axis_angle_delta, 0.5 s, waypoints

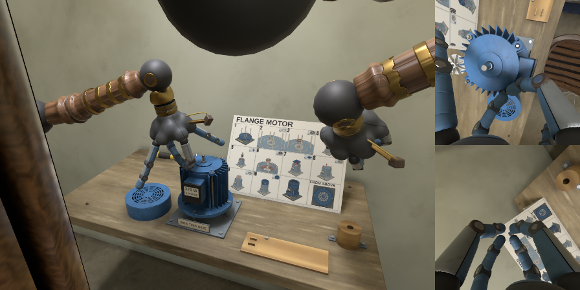R 579 -412 288, 78 -26 -57, 12 95 -27, 19, tips 0 -19 179, 19 0 178, 0 19 178, -20 0 178. L 491 56 194, 16 -12 -98, -56 -83 1, 4, tips 0 11 162, 144 0 160, 0 -12 162, -142 0 161. Base. Camera -138 -316 569, 85 35 -39, 37 -93 -2

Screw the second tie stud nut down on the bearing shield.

right position: 0.0 0.0 0.0; rotation: -1.00 0.00 -0.04 0.1; gripper: 1.9; thumb: 0.0 0.0 0.0; index: 0.0 0.0 0.0; middle: 0.0 0.0 0.0; ring: 0.0 0.0 0.0
left position: 0.0 0.0 -0.1; rotation: 0.09 -0.03 -1.00 55.7; gripper: 0.0; thumb: 0.0 -0.3 -0.2; index: -0.7 0.0 0.6; middle: -0.1 0.6 -0.4; ring: 0.5 0.0 0.4
base: 0.0 0.0 0.0
